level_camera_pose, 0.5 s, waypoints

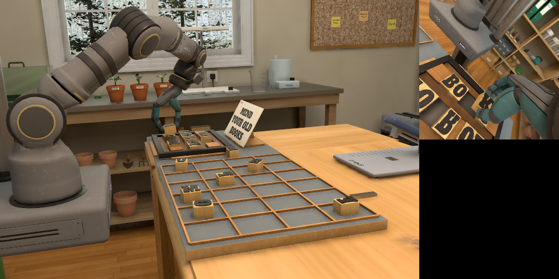R -127 218 1100, 11 99 2, -97 11 -23, 29, tips 13 18 104, 18 60 105, 3 60 105. Base. Camera 297, -1 23 97, 100 4 0
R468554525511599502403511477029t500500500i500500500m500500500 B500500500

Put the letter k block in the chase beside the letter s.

R468556526512599503403512477015t501513497i500491498m500495499
